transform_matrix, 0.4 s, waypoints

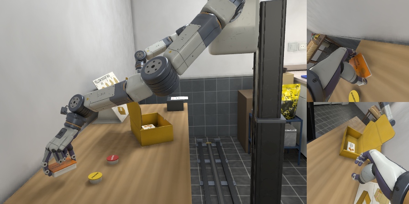R 517 -244 976, 0 0 -100, -17 99 0, 34, tips 15 23 124, 24 72 125, 6 71 125, -10 40 66, -21 39 59. L 639 449 866, 0 0 -100, -48 -88 0, 82, tips 15 2 125, 24 -96 126, 6 -94 125, -10 -42 57, -22 -41 52. Base. Camera 109 1154 1275, 24 -94 -24, -97 -23 -7
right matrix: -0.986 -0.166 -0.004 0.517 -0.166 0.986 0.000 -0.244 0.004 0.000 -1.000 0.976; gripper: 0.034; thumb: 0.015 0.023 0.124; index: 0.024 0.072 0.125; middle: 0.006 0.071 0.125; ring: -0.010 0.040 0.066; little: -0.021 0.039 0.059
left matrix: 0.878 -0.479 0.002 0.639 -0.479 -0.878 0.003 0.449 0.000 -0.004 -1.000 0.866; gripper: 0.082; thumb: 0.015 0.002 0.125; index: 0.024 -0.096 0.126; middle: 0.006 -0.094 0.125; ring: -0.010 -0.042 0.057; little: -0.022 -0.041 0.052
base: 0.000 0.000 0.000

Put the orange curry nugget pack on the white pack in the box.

right matrix: -0.986 -0.166 -0.003 0.517 -0.166 0.986 -0.001 -0.244 0.003 -0.001 -1.000 0.976; index: 0.024 0.071 0.125
left matrix: 0.589 -0.808 -0.004 0.523 -0.808 -0.589 0.002 0.362 -0.004 0.002 -1.000 0.888; gripper: 0.067; thumb: 0.015 -0.011 0.126; index: 0.023 -0.090 0.127; middle: 0.006 -0.087 0.125; ring: -0.010 -0.042 0.056; little: -0.021 -0.041 0.052
